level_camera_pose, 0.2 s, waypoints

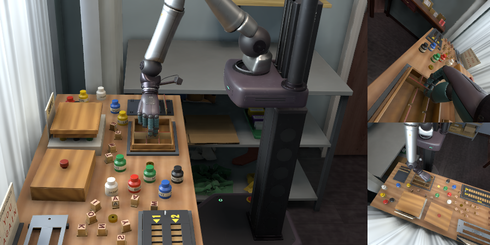R -70 839 1386, -1 100 -6, 5 -6 -100, 0, tips 15 41 124, 24 54 125, 5 54 125, -10 43 56, -21 40 53. Base. Camera 1693, 2 50 87, 100 -5 0
R483710596499600494505494400000t500500500i500500500m500500500r500500500l500500500 B500500500

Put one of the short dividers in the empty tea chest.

R483712596t502518493i498491496m500492496l501500500
